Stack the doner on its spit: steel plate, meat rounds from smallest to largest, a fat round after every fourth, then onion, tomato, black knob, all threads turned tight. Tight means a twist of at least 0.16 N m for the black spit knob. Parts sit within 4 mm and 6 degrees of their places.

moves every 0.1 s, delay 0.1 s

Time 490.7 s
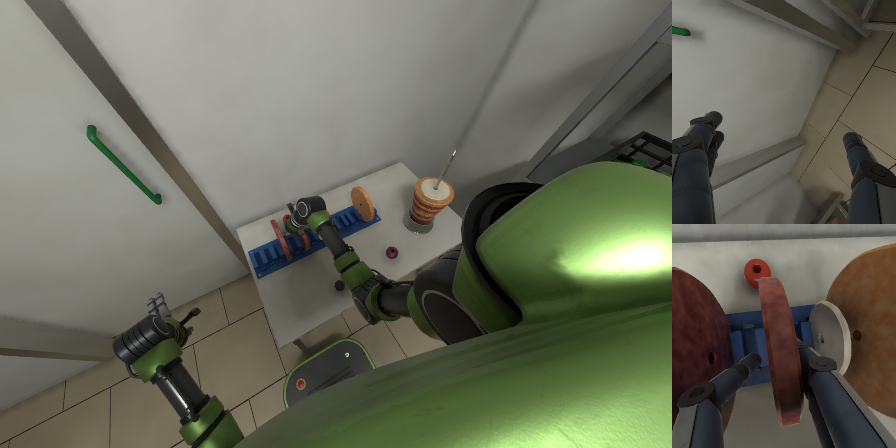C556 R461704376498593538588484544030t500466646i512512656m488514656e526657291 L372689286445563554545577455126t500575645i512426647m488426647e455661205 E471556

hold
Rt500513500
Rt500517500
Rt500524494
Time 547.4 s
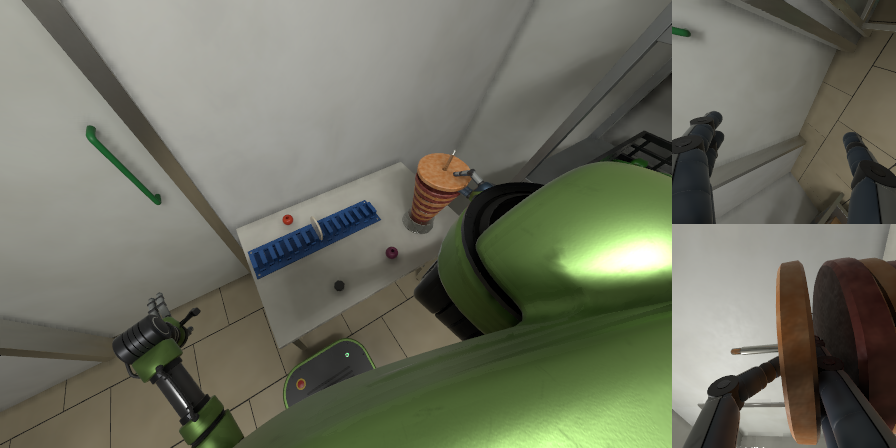C556 R607648402437490577490599505019t500499639i512534658m488535658e580645303 L372689286445563554545577455126t500575645i512426647m488426647e454661204 E471556

Rt500473509m500499500
Rt500476504i500499500
Rt500490500
Rt500498499i500496500
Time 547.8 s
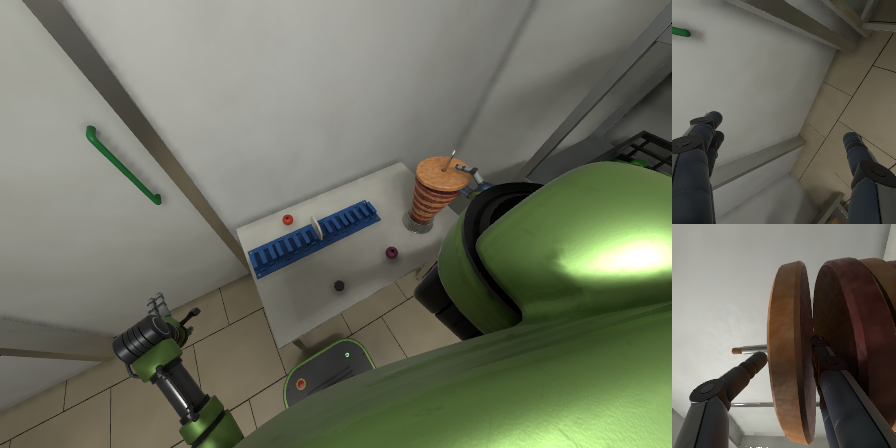C556 R607648402437490577490599505053t500468648i512538658m488539658e580645303 L372689286445563554545577455126t500575645i512426647m488426647e454661205 E471556

Rt500504499
hold
hold
R505498491
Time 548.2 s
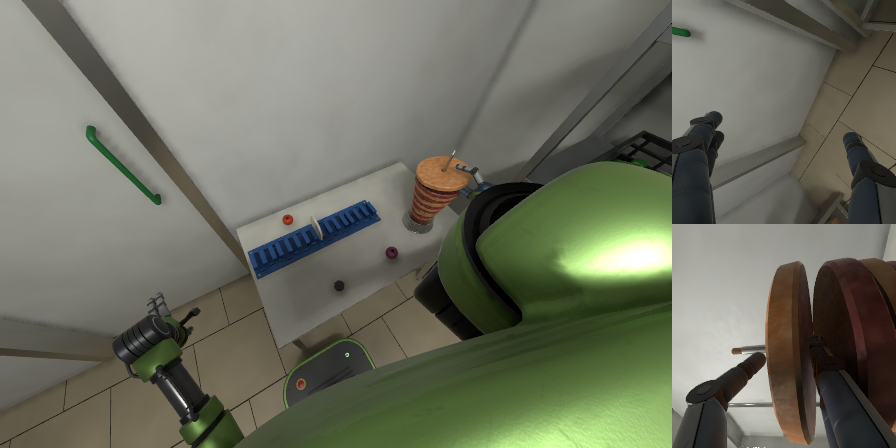C556 R607648402437490577490599505049t500472647i512537658m488539658e580645303 L372689286445563554545577455126t500575645i512426647m488426647e454661205 E471556

R512498482
R520499473i500494500
R524500467
R525500466501500500500
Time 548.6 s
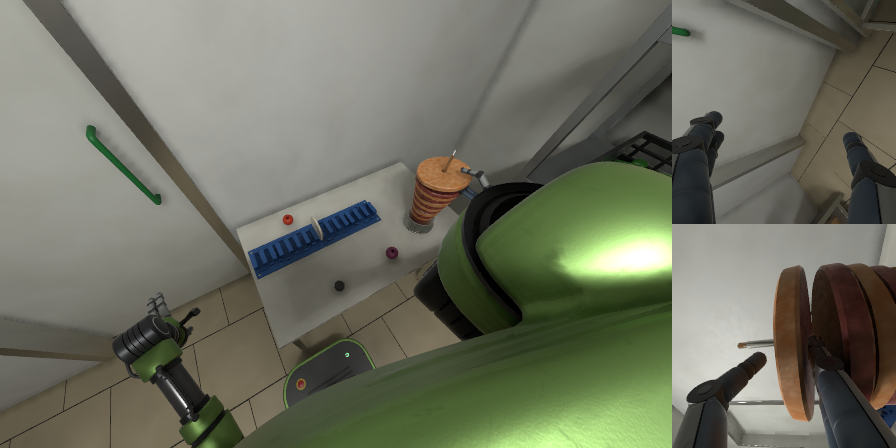C556 R612648395437490577490599505046t500472647i512533658m488536658e582646301 L372689286445563554545577455126t500575645i512426647m488426647e454661204 E471556

R524501467
R522502471500500499500
R518503475
R512501483
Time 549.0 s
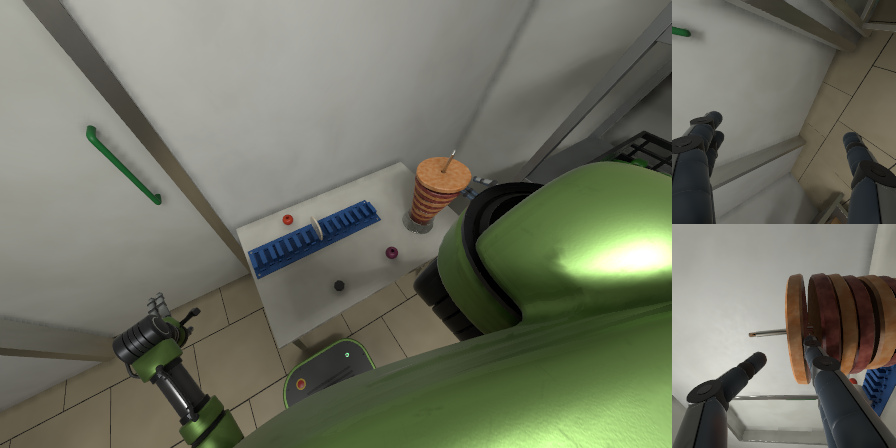C556 R620650386437490577490599505044t500472647i512531658m488535658e586645298 L372689286445563554545577455126t500575645i512426647m488426647e454661205 E471556

hold
Rt500505500
Rt500509499
Rt500514500i500494500m500487500
